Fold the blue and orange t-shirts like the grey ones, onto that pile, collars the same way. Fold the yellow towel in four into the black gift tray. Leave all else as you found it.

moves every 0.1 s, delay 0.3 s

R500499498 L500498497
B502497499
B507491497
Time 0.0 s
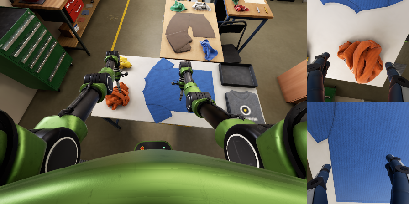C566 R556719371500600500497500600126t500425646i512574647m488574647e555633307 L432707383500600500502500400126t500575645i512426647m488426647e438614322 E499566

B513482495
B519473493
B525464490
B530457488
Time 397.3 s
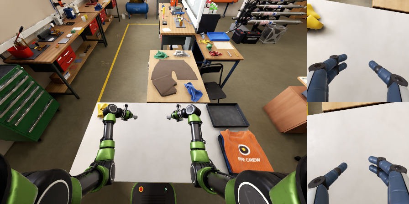C552 R542707370494595531600506501050t500466645i512533646m488533646e557655266 L454707371509595531600492496051t500535645i512467646m488467647e442654268 E500552

B514553500
B513550500
B512547500
B511544500
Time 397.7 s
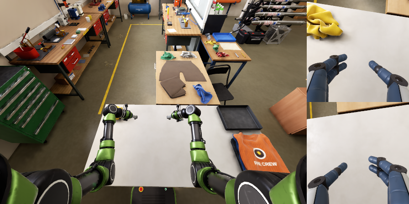C552 R542707370494595531600506501050t500466645i512533646m488533646e554655267 L454707371509595530600492496051t500535645i512467646m488467647e439654269 E500552

B510541500
B510537500
B509533500
B508530500
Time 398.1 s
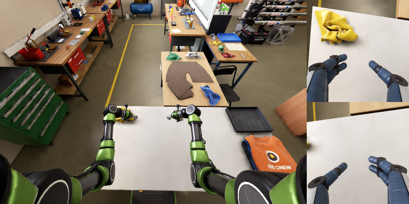C552 R542707370494595531600506501050t500466645i512533646m488533646e557655266 L454707371509595531600492496051t500535645i512467646m488467647e442654268 E500552

B507526499
B506521499
B504517500
B503513501
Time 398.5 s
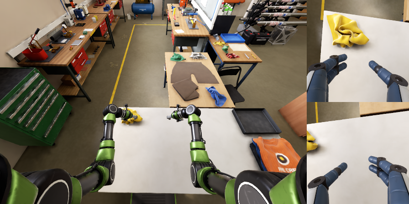C552 R542707370494595531600506501050t500466645i512533646m488533646e557655266 L454707371509595530600492496051t500535645i512467646m488467647e442654268 E500552

B502509500
B501505500
hold
hold
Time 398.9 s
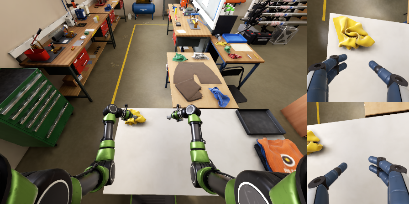C552 R542707370494595531600506501050t500466645i512533646m488533646e557655266 L454707371509595531600492496051t500535645i512467646m488467647e442654268 E500552

hold
B503501499
B511503496
B518505494
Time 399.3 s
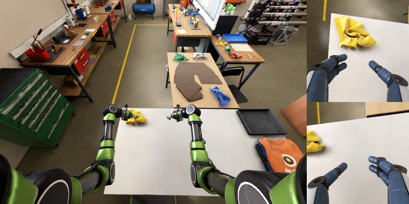C552 R542707370494595531600506501050t500466645i512533646m488533646e557655267 L454707371509595531600492496051t500535645i512467646m488467647e442654268 E500552

B517505494
hold
hold
hold
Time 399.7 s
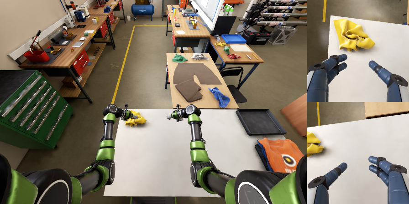C552 R541707372493595531600507501050t500466645i512533646m488533646e556655269 L454707372509595531600492496051t500535645i512467646m488467647e441654271 E500552

hold
hold
hold
hold
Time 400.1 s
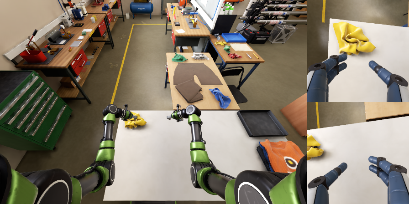C552 R542707369494595531600506501050t500466645i512533646m488533646e557655264 L454707370509595530600492496051t500535645i512467646m488467647e442654266 E500552

hold
hold
hold
hold
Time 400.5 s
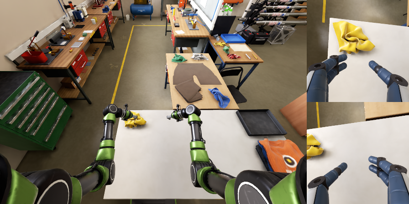C552 R541707371494595531600506501050t500466645i512533646m488533646e557655268 L454707372509595530600492496051t500535645i512467646m488467647e441654269 E500552

hold
hold
R485488509498502500500t500505500i500495500m500495500 L491488512498495500500t500495500i500505500m500505500
R470476518495504499500 L483476524495491500500i500510500
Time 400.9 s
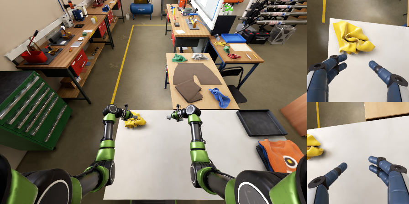C552 R541707370494595531600506501050t500466645i512533646m488533646e557655266 L454707371509595531600492496051t500535645i512467646m488467647e442654268 E500552

R458466524494506499500t500505500 L476467532493487500500t500495500i500505500m500505500
R454464525493507499500t500505500i500495500m500495500 L475464534492486500500t500495500i500505500m500506500
R452463524493507499500t500504500i500495500m500495500 L475464534493485500500t500495500i500503500m500505500
R452463524493507499500t500503500 L476463534493485501500t500496499m500503499
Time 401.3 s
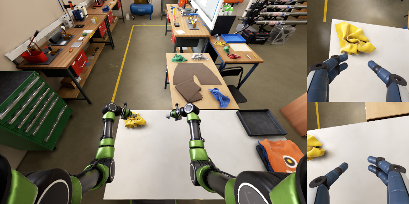C552 R538704373494596529600506499044t500469645i512530646m488530646e556654270 L451704374508595529600492501044t500531645i512471646m488470647e441653272 E500552

R451463523493507499500t500507498i500495499m500495499 L477464533493484501500t500487496i500510498m500510497
R451464522493508499500t500501500i500499500m500499500 L478463532492484501500t500496499i500502499m500503499
R450465521493508500500t500506499i500495499m500495499 L479464531493484500500t500492498i500506499m500507499
R450465521493508500500t500497501i500501501m500501501 L480465531493484500500t500506502i500496501m500496501
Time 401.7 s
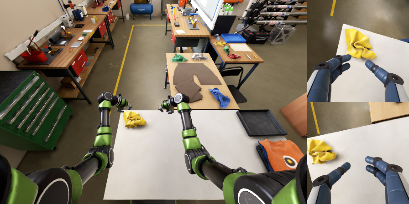C552 R523693381498598521599504491033t500474645i512525646m488525646e551649281 L443693385504598521598492518034t500526645i512476646m488475647e438648285 E500552

R449465520494509501500 L481466530494483499500m500496501
R449465519494509501500 L481465530494483499500
R449466518494509501500i500501500m500501500 L482466528494483499500
R448466517494509501500 L483466528494483499500
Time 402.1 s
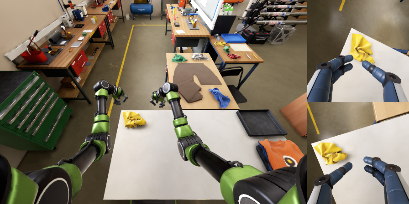C552 R506681388500599513598502481026t500479645i512522646m488522646e543641294 L436681396500599513593495536021t500519643i512481645m488481645e435639298 E500552

R448467516494510501500 L485467526494482499500
R450469514494509501500 L487469525495483499500
R464478509496507501500 L492477517496487500500
R481487504 L496487508498493500500
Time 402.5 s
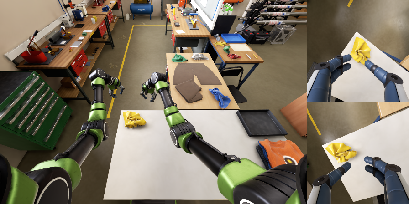C552 R489670395501600505596501471032t500475645i512524647m488524647e534630305 L430670406500600505584497554031t500525645i512477646m488477646e432629309 E500552

hold
hold
hold
hold
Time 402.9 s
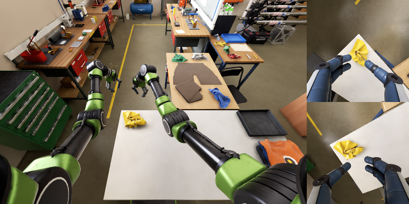C552 R476663398500600500593499463032t500475645i512524647m488524647e526618312 L426663412500600500574500567031t500525645i512477646m488477646e430620316 E500552

hold
L501499499
hold
R502499498
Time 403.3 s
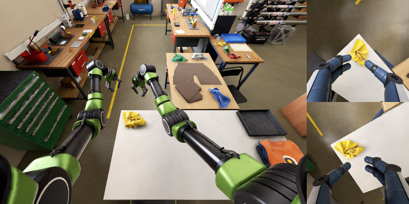C552 R475662399500600500593500462032t500475645i512524647m488524647e525618313 L426662413500600500574500567031t500525645i512477646m488477646e430620317 E500552

R503499498
hold
hold
hold
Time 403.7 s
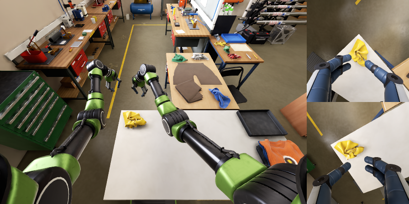C552 R475662399500600500593500462032t500475645i512524647m488524647e526618312 L426662413500600500574500567031t500525645i512477646m488477646e430620316 E500552

hold
R501500499
R501503498e499499503 L501502498e500500502
R501507498e499504503 L501507498e500505502
R501512498e499510503 L501513498e500511503
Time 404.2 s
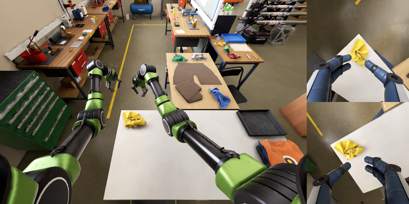C552 R475662399500600500593500462032t500475645i512524647m488524647e526618313 L426662413500600500574500567031t500525645i512477646m488477646e430620316 E500552

R501517498e499516503 L501517499e500516503
R501522499e499520503 L501522499e500520503
R501527499e500523503 L501527499e500523502
R502532499e500524502 L502531498e500525502
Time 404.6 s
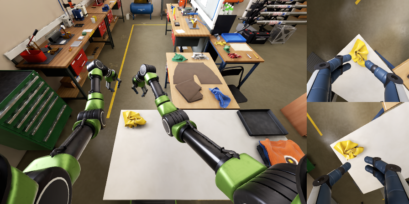C552 R475662399500600500593500462032t500475645i512524647m488524647e525618313 L426663413500600500574500567031t500525645i512477646m488477646e430619317 E500552

R502531498e500524502 L502531498e500525502
R502529498e500524502 L502528498e500524502
R501526498e499523502 L501526498e500524502
R501526498e499523503 L501526498e500524502
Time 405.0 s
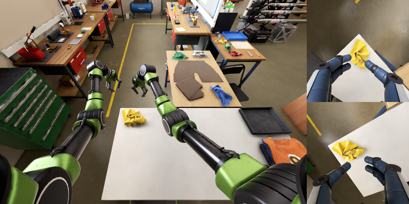C552 R475664399500600500593500462032t500475645i512524647m488524647e526619312 L426664413500600500574500567031t500525645i512477646m488477646e430620316 E500552

R501526498e499523503 L501526499e500524502
R501527498e499524502 L501527499e500524503
R501526498e500524502 L501525499e500524503
R502527498e500524502 L501526498e500524502
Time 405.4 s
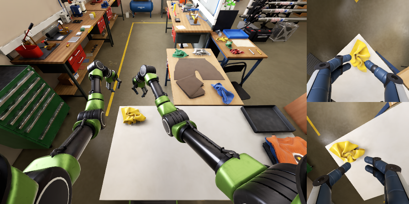C552 R475664399500600500593500462032t500475645i512524647m488524647e526617313 L426664413500600500574500567031t500525645i512477646m488477646e430619316 E500552

R502526499e500523503 L501525498e500523502
R502525499e500523503 L501525498e500523502
R501524499e499523503 L501524499e500523503
R501526498e499524503 L501526499e500524503
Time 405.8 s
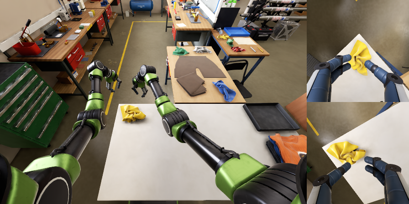C552 R475664399500600500593500462032t500475645i512524647m488524647e526618312 L426664413500600500574500567031t500525645i512477646m488477646e430619316 E500552

R501526498e499524502 L501525499e500524502
R501527498e499524502 L501526498e500524502
R501525498e499523502 L501525498e500524502
R501524498e499523503 L502525498e500524502
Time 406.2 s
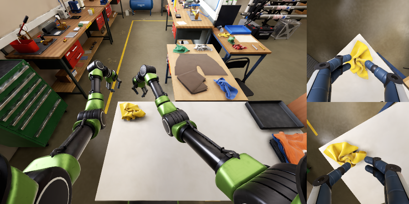C552 R475664399500600500593500462032t500475645i512524647m488524647e526617313 L426664413500600500574500567031t500525645i512477646m488477646e430619317 E500552

R501525499e499523503 L502525499e500524502
R501526499e499524503 L501525499e500524503
R501528499e500525502 L501527499e500525502
R501527499e500525502 L501526499e500525502
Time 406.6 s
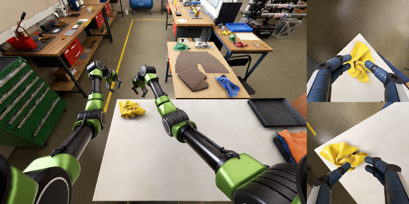C552 R475664399500600500593500462032t500475645i512524647m488524647e526617313 L426664413500600500574500567031t500525645i512477646m488477646e430619316 E500552

R502526498e500525502 L501527498e500525502
R502525498e500524502 L501526498e500524502
R502525498e500523502 L501525498e500523502
R501525499e499522502 L501524499e500523502
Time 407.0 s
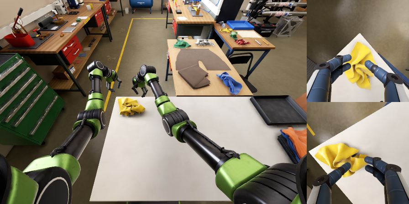C552 R475664399500600500593500462032t500475645i512524647m488524647e525617313 L426664413500600500574500567031t500525645i512477646m488477646e430619317 E500552

R501525499e499523503 L501524499e500523502
R501524499e499523503 L501523499e500524503
R501521499e499523503 L501521499e500524503
R501516498e499520503 L501516499e500520503
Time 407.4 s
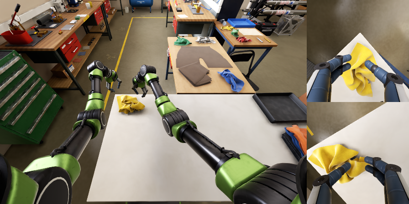C552 R475664399500600500593500462032t500475645i512524647m488524647e526617313 L426664413500600500574500567031t500525645i512477646m488477646e430619317 E500552

R501511498e499513502 L501511499e500513502
hold
hold
L501500498
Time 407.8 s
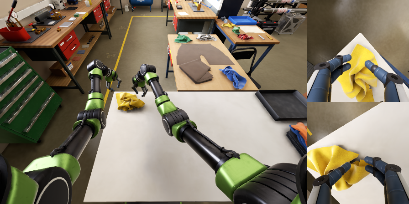C552 R475662399500600500593500462032t500475645i512524647m488524647e525617313 L426662413500600500574500567031t500525645i512477646m488477646e430619317 E500552

R501500499
hold
hold
hold
R500507499500495500500 L500507499500502500500
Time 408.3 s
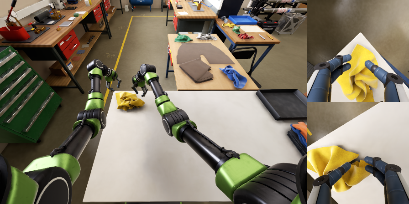C552 R475662399500600500593500462032t500475645i512524647m488524647e525618313 L426662413500600500574500567031t500525645i512477646m488477646e430619317 E500552

R498516500500491501500 L499515500500503500500
R497522500500487501500 L498522501500504500500
R497524501501486502500 L498524502501504500500
R497524500501486502500 L497525502501504500500
R497525500501486502500 L497525502501505501500
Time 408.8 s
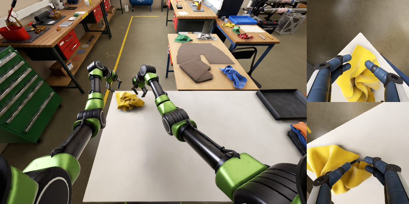C552 R475666399500600500595500468032t500475645i512524647m488524647e525617314 L426665413500600500576500565031t500525645i512477646m488477646e430619317 E500552

R497524501500486502500 L497524501500505501500
R498523500500486502500 L498523501500504500500
R499515500 L499516500500503500500
R500508498501495501500
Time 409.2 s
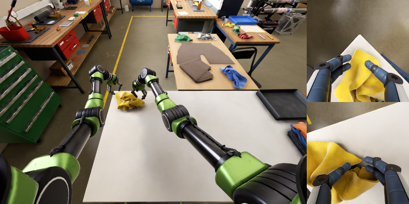C552 R473674400498600500599502484032t500475645i512524647m488524647e525614316 L425674414500600500579500561031t500525645i512477646m488477646e429618318 E500552

hold
hold
hold
hold
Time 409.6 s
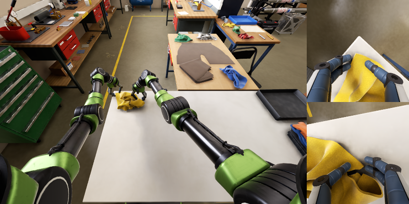C552 R472680400497600500600503495032t500475645i512524647m488524647e524605321 L424680415500600500581500559031t500525645i512477646m488477646e428615320 E500552

hold
hold
L502498498
hold
L502498498
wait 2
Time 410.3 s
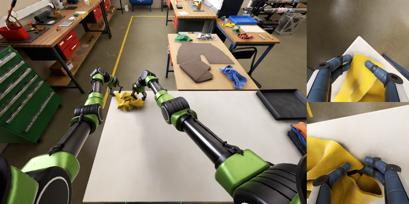C552 R472680401497600500600503495032t500475645i512524647m488524647e524605321 L424679415500600500581500559031t500525645i512477646m488477646e428615320 E500552

R502499497 L501499499
R502500497 L501500499
R502501497t500500501 L501502498
R502502497 L501503498
R501503497t500501500 L501504498
L501504498
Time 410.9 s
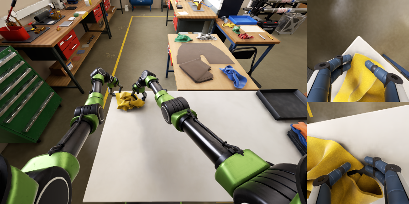C552 R472680400497600500600503495032t500475645i512524647m488524647e524605321 L424680415500600500581500559031t500525645i512477646m488477646e428614320 E500552

L501504498
hold
Lt500501501
hold
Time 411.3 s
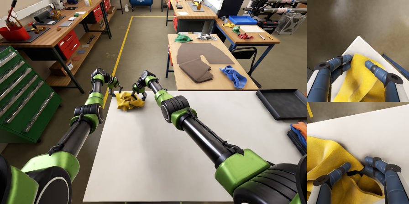C552 R472680401496600500600504495031t500475646i512524647m488524647e523603322 L424681415500600500581500559031t500525645i512477646m488477646e428614321 E500552

hold
Rt500505500i500495500m500495500 Lt500496501i500504501m500504501
hold
R501502497i500495500m500495500 Lt500496500i500505500m500505500
Rt500505500i500495500m500495500 L501504498t500495500i500506500m500506500
R500502497i500495500m500495500 Lt500495500i500506500m500506500
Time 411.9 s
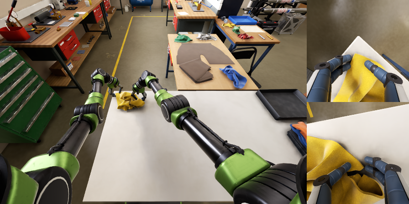C552 R472680401496600500600504495027t500477645i512522647m488522647e523603322 L424681416500600501581499558028t500523645i512478647m488478647e428614321 E500552

Rt500504500i500495500m500495500 L501503498t500495500i500506500m500505500
Rt500504500i500495500m500495500 Lt500496500i500506500m500506500
R501503496t500504500i500495500m500495500 L502503497t500496501i500506500m500506500
R501502496t500504500i500495500m500495500 Lt500496501i500506500m500505500
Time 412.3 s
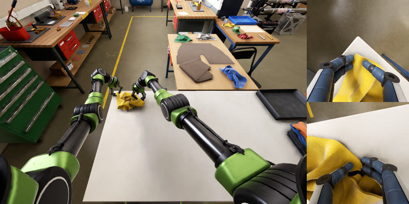C552 R471680401496600501600504495018t500481645i512516647m488517647e523601323 L424681416500600501581499559018t500518645i512484647m488483647e428613321 E500552

Rt500504501i500495500m500495500 L502503497t500496500i500506499m500506499
Rt500504501i500495500m500495500 Lt500495500i500507499m500506500
R502502496t500504500i500495500m500494500 L502503498t500495500i500506500m500505500
Rt500499500i500494500m500494500 Lt500498500i500505500m500505500
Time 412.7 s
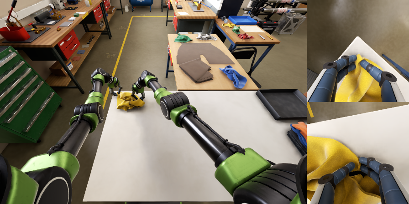C552 R471680401496600501600504495009t500485645i512511647m488511647e522599324 L424680416500600501581499559007t500514646i512490647m488490647e428613321 E500552

R502503495i500494500m500494500 Lt500501500i500506499m500507499
Rt500501499i500498499m500499499 Lt500494497i500507497m500506497
Rt500513495i500491495m500491495 Lt500482491i500515492m500514492
Rt500524488i500483490m500483490 Lt500471484i500522487m500522488
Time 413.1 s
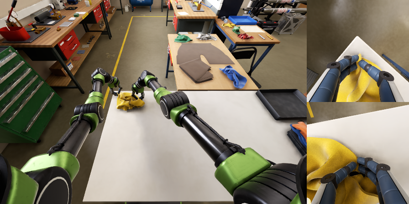C552 R471680401496600501600504495001t500488646i512506647m488506647e522598324 L425680416500600500581500559000t500511646i512494648m488493648e428613322 E500552

R502502496t500530482i500479487m500477486 Lt500469481i500525485m500524486
Rt500527483m500478487
Rt500525484i500482489 Li500524486
Rt500524485
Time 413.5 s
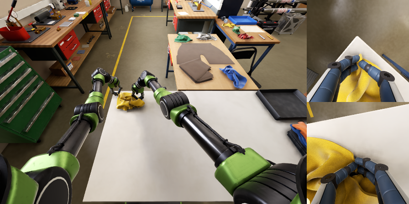C552 R471681401496600500600504495000t500491644i512501645m488503646e522599323 L425681416500600500581500559000t500510645i512497647m488495646e428613321 E500552

Re498481507
R502499496e498479507 L501500497
R503495496e498480505 L501496497e500493501
R502490496e500486501 L501491498e500487501
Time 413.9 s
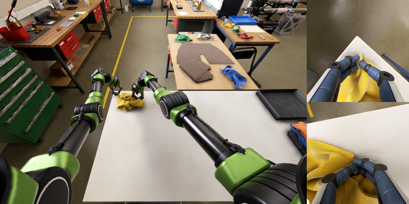C552 R471681401496600500600504495000t500494643i512498643m488502645e522599324 L425681416500600500581500559000t500509645i512497647m488496646e428613321 E500552

R502483496e501485500 L501484498e500481502
R502477496e500479500 L501477498e500476502
R502471495e499465503 L501472497e500474501
R502467495e498456505 L501468497e500473501
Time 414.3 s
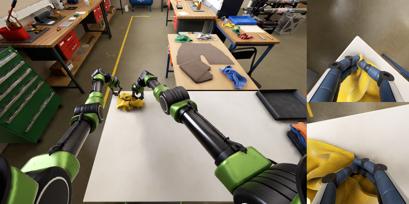C552 R471681401497600500600503495000t500494643i512498643m488502645e521592325 L425681415500600500581500559000t500509645i512497647m488496646e429613320 E500552

R502468496e499462503 L501470498e500471502
R502471496e500472501 L501472498e500471502
R502473496e501479499 L501474498e500470503
R502473496e501480499 L501473498e500470502
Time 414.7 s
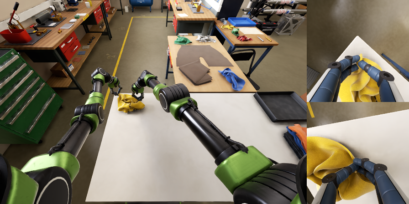C552 R471680400497600500600503495000t500494643i512498643m488502645e521589326 L425680415500600500581500559000t500509645i512497647m488496646e429614320 E500552

R502473497e502482498 L501474498e500469503
R502472496e501480499 L501473498e500470503
R502473496e501481499 L501473498e500470503
R502473496e501480499 L501473498e500470503
